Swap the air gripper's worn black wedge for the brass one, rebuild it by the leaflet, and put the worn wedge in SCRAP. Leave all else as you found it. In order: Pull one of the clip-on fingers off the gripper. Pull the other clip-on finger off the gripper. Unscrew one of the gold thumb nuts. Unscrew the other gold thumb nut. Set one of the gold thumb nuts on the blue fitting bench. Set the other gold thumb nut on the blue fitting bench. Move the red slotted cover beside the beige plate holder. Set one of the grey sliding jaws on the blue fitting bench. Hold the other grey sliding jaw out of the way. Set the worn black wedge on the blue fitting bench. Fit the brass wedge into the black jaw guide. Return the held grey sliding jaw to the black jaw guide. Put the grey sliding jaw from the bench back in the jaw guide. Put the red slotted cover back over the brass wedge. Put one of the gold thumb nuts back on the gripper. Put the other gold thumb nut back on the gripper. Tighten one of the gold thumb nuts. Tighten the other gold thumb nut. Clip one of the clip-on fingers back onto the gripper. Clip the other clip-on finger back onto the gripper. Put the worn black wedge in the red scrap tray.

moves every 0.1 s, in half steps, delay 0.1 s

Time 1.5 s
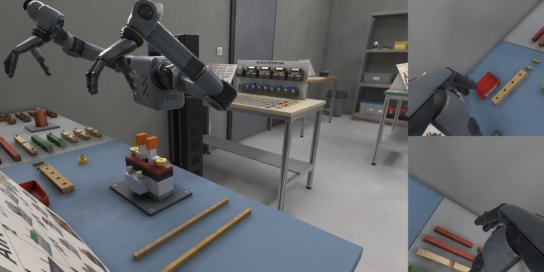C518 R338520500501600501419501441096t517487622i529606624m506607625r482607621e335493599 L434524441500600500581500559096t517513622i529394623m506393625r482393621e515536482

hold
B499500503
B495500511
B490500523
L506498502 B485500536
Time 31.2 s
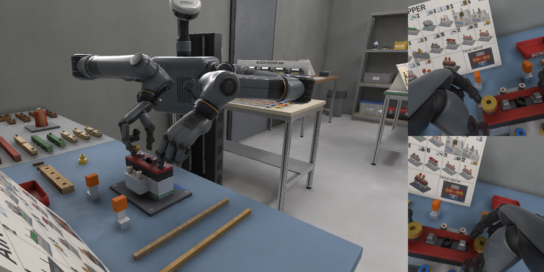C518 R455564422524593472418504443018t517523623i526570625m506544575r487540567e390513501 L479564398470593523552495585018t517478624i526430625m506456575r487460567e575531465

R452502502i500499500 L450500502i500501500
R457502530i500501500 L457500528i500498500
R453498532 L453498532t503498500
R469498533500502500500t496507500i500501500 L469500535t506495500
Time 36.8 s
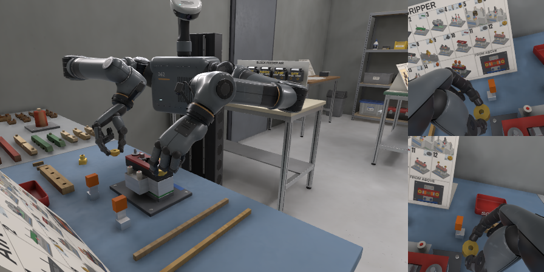C518 R433572428525592469414507450010t516529623i525565624m506545564r487542557e375516512 L477568386470593521547495588009t516471623i525436625m506455564r487458557e568536459

R460586504500504498500 L506592456500496500500
R468574503e487540515 L507588464500496500500
R480558503500502500500 L505572474
R490538502t505515496i499485495 L501548486498498500500
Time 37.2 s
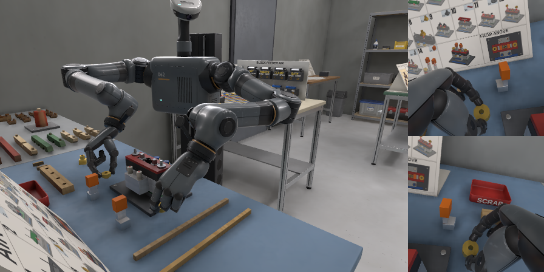C518 R426588428525592469413508451010t516529623i525565624m506545564r487542557e372524515 L478587378470593522545494589009t516471623i525436625m506455564r487458557e563544458

R498522502 L502526496
R500508502 L502512502
R500504502
L500502500
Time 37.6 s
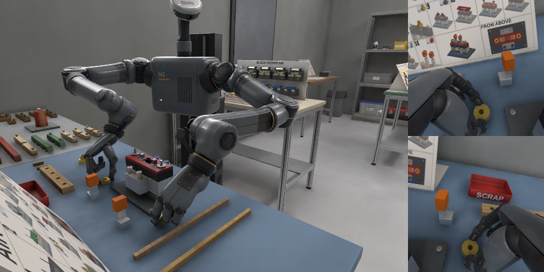C518 R426591428525591468413507452010t518528623i525565624m506545564r487542557e372525515 L478590378469593520544495590009t516471623i525436625m506455564r487458557e562545458

hold
Lt503488497i499513496
Lt501496499i500504499
L500500500t500501500i500499500
Lt500501500i500499500
Lt500502500i500498500
Lt500502500i500498500
L498498498t500506500i500495500m500500502r500501502
Rt502516495 L498492498t501505500m500501505r500501505
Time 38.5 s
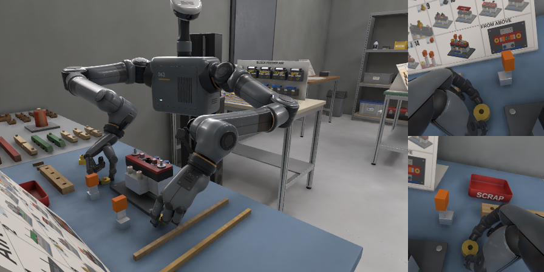C518 R426591428525591468413507452010t518528623i525565624m506545564r486542557e372525515 L478590377470593520544495590015t516475623i525431625m506455564r487458557e562545458

L500484500m500502507r500502506
L500480500t501502500m500501507r500501506
L500482500m500500506r500501505
L498488500r500500504
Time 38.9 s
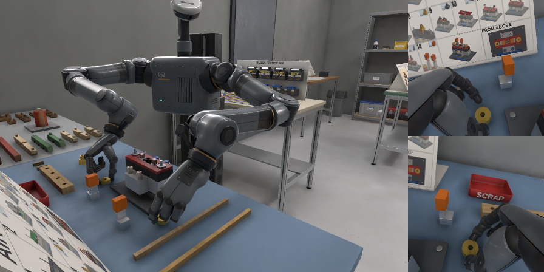C518 R426591428525591468413507452010t517529623i525565624m506545564r487542557e372525515 L478586377470593520544495590020t517479623i526428625m506457572r487460564e563544458

hold
Lm500500501
Lm500500501
Li500499500
Lt500504501i500494501m500500504
Lt500514502i502483502m500496522
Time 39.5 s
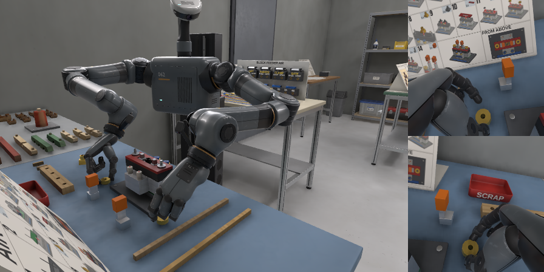C518 R426591428525591468413507452010t517529623i525565624m506545564r487542557e372525515 L478586378470593520544495590022t517480623i526427625m506456575r487460566e563544458

Lt500525501i502477501m500473543
Lt500529498i503473497m500448544
Li502481496m500443527
Lt500511497i501489497m500459508
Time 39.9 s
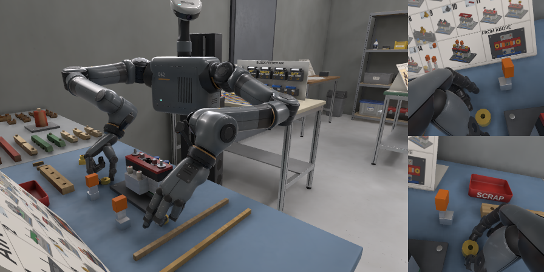C518 R426591428525591468413507452010t517529623i525565624m506545564r487542557e372525515 L478586378470593520544495590087t517509623i529398624m506412625r487460566e563544458

Lm500481500
hold
hold
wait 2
R500502500t501511497i499489497 L496484508500502498500t500490502i499508502m500503500
